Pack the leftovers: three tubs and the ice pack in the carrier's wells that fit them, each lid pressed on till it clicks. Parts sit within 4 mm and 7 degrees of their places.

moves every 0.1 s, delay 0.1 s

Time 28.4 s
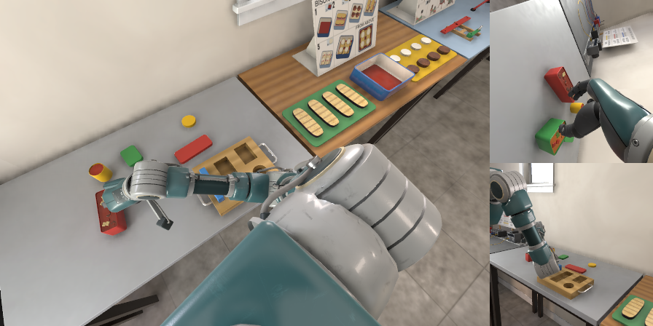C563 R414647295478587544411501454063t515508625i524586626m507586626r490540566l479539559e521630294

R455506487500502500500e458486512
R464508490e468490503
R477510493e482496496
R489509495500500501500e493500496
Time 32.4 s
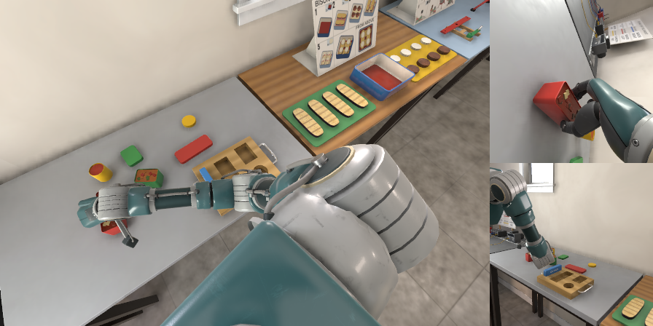C563 R393663289479587545410501456045t515516624i524576625m506576625r490540563l479539557e503627293

R500498499l500500498
R500492499r500500497l500500498
R502484499l500500498
R507472500500500501500r500501497l500501498
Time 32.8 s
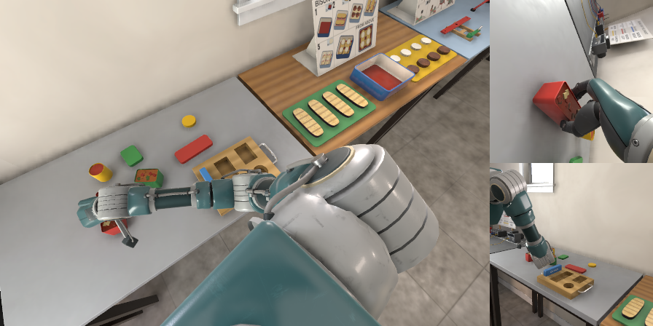C563 R393662289480587544410501456045t515516624i524576625m507576625r490540560l479540554e503627293

R514464502
R524465507500499501500
R534473510501499501500r499501499l500501498
R542482513501499501500
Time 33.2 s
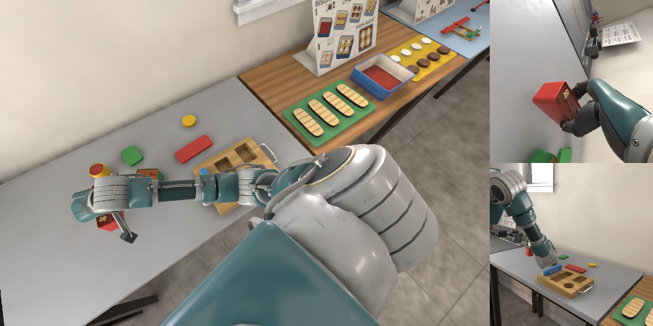C563 R399649291478587544410500455045t515516624i524576625m507576625r490541558l479541552e507626297

R545488513500498501500
R545493514500498501500r500501499
R545496514501498501500
R545497513501498501500
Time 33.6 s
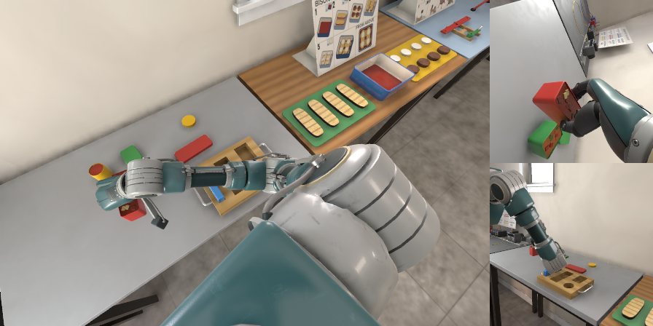C563 R417643297475586544412498453045t515516624i524576625m507576625r490542557l478542551e525625304

R545496513501498502500
R546496514500498502500
R546496514500498502500
R545496514501498501500
